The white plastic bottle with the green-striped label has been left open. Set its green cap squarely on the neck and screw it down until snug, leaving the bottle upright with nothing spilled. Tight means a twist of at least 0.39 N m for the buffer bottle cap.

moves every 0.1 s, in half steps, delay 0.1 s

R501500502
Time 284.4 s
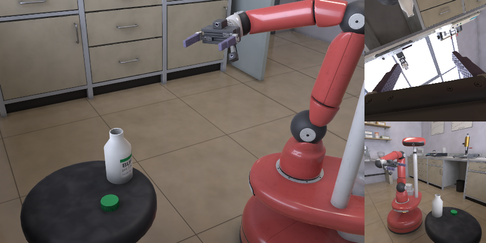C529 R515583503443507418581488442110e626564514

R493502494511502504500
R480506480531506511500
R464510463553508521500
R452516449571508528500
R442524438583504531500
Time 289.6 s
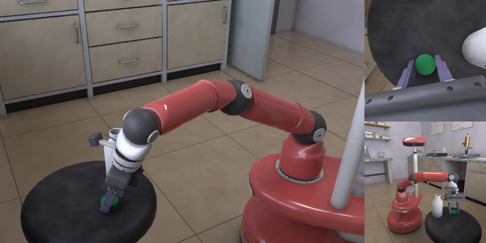C529 R459652415463593504512500599041e538610478

hold
hold
hold
hold
R501494502
R501480502e496492500
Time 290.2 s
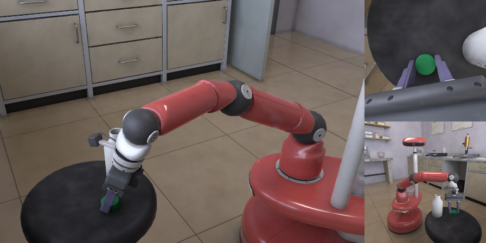C529 R459652415463593504512500599041e538611477

R503464501e496470500
R503450503e498458496
R503444501e500462491
R501444502e502464490
R501452502e501464493
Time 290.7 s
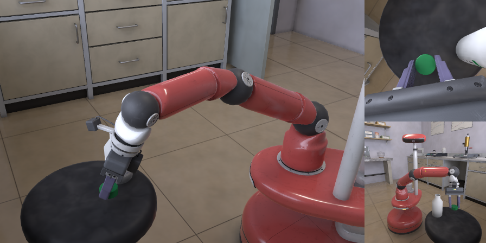C529 R459640415463593504512500599041e538600477

R503462501e499464498
R503476501e496472502
hold
hold
hold
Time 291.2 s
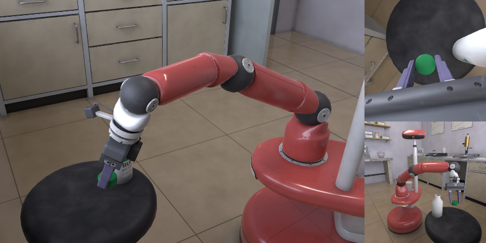C529 R459635415463593504512500599041e537593478

hold
hold
R505478507501488506500
R510460513501474508500
R513448520500458509500
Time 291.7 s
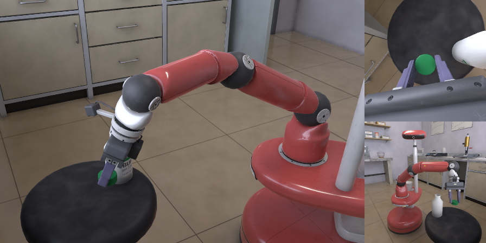C529 R460631416460591501503500600041e538588483

R510448524499444507500
R507450527498438505500
R507456527499434503500
R506462528499434503500e486498567
R504468529500434500500e479512557
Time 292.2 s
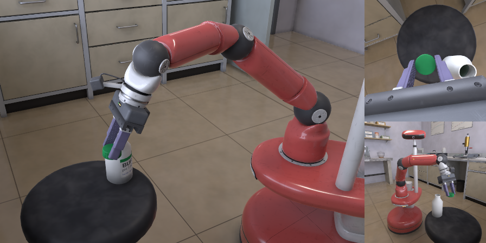C529 R462619423462589477448500585041e538578504

R504474529502432499500e475522543
R504476529502432499500
R503480531504436498500
R503484531506438498500
R504490529506442498500
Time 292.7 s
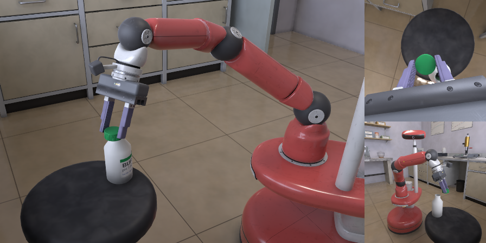C529 R462613431483591462408499540041e532585512

R502496525506448498500
R502498521504456500500
R502498519504464500500
R503498516504474500500
R502500510504482500500
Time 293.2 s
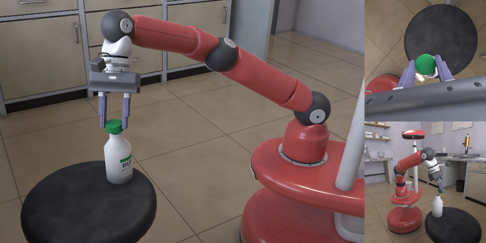C529 R462613436499592462400500502041e529590505

R501500508503490501500
hold
hold
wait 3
R504498500
hold
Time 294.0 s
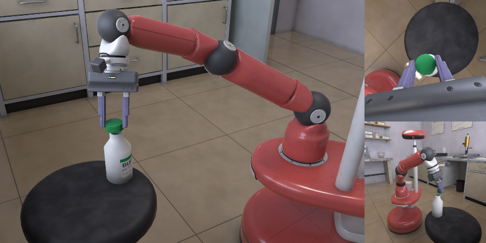C529 R462613437500593463400499498041e529591504

hold
hold
R502500510500492500500
R504502518499486498500
R503508523497482499500
R502512521498482501500
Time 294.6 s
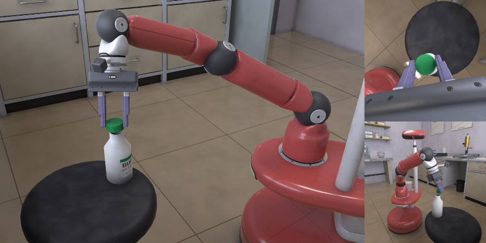C529 R462614439504593463401500489041e528592505

R502514514
R503516507502496499500
R503516503
R503514501
R503512501
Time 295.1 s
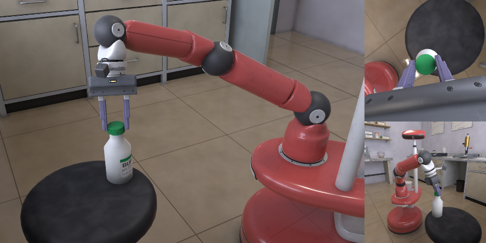C529 R462618441506593463401500484041e527593508

R503512501
R503512501e493514509
R500510500
R500508500
hold
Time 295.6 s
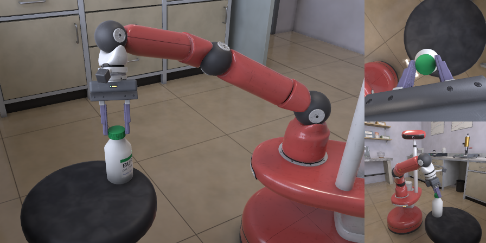C529 R462620441506593463401500484041e526594510

hold
R500512500500510500500
R497514499500522500500
R497518499500532500500
R495520498500538500500
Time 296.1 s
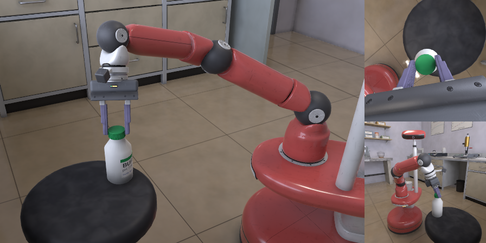C529 R462621441502593463400500495041e527592514

R495520498500540500500
R495520498500540500500
R496520500500540500500
R496520500500540500500
R496520500500540500500
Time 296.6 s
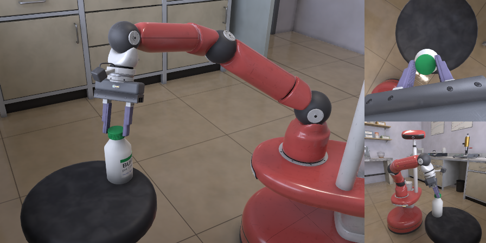C529 R462621441489593464405500531041e531586520

R496520500500540500500e508488509
R496520500500540500500
R496520500500540500500
R496520500500540500500
R496520500500540500500
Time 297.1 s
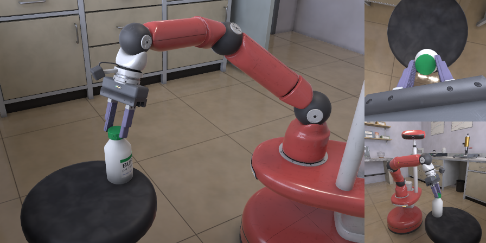C529 R461621441476593470422500563041e535580520

R496520500500540500500
R494520502500540500500
R494520502500540500500
R496520502502540499500e503496481
R496520502502540499500
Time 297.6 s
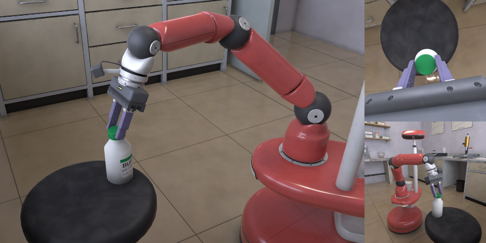C529 R461621442467592481450500587041e539576516

R496520502499540498500
R496520502499540498500
R496520502502540499500
R496520502499540498500
R497520503499540498500
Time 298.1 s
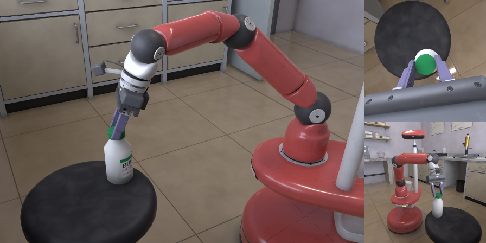C529 R460621442462593495488501599041e541574509

R497520503501540497500
R497520503499540498500
R498520505499540498500
R498520505499540498500
R498520505499540498500
